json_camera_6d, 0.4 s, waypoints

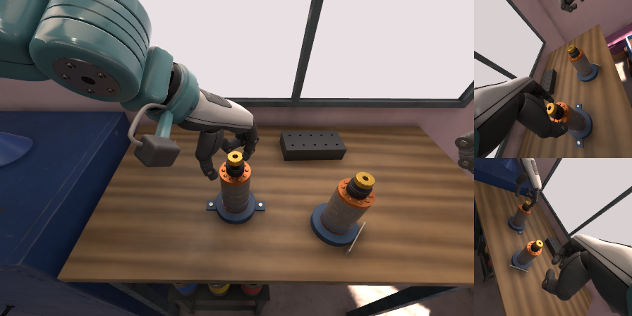R 288 33 233, 0 69 72, -49 -63 60, 5, tips 18 33 106, 18 62 107, 6 44 74. L -13 10 335, 0 69 72, -81 42 -40, 32, tips 15 -16 124, 13 -83 125, 6 -43 74. Base. Head 1 46. Camera 1266, 0 -69 -72
{"right": {"position": [0.288, 0.033, 0.233], "rotation": [-0.874, 0.349, -0.339, -0.486, -0.631, 0.605], "gripper": 0.005, "thumb": [0.018, 0.033, 0.106], "index": [0.018, 0.062, 0.107], "middle": [0.006, 0.044, 0.074]}, "left": {"position": [-0.013, 0.010, 0.335], "rotation": [0.587, 0.585, -0.559, -0.810, 0.425, -0.405], "gripper": 0.032, "thumb": [0.015, -0.016, 0.124], "index": [0.013, -0.083, 0.125], "middle": [0.006, -0.043, 0.074]}, "base": [0.000, 0.000, 0.000], "head": [0.017, 0.804]}

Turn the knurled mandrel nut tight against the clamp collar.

{"right": {"position": [0.287, 0.032, 0.233], "rotation": [-0.874, 0.349, -0.338, -0.486, -0.631, 0.605], "gripper": 0.005, "thumb": [0.018, 0.033, 0.106], "index": [0.019, 0.061, 0.107], "middle": [0.006, 0.044, 0.074]}, "left": {"position": [-0.041, 0.015, 0.332], "rotation": [0.704, 0.515, -0.489, -0.710, 0.508, -0.487], "gripper": 0.028, "thumb": [0.015, -0.016, 0.124], "index": [0.015, -0.074, 0.125], "middle": [0.006, -0.043, 0.074]}, "base": [0.000, 0.000, 0.000], "head": [0.017, 0.804]}
